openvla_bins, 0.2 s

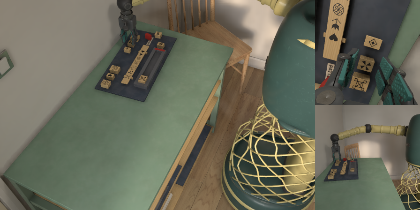R -152 -361 1876, 3 64 77, -94 -25 24, 47. Camera 1272, -3 -64 -77

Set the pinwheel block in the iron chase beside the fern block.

128 131 131 129 128 126 108
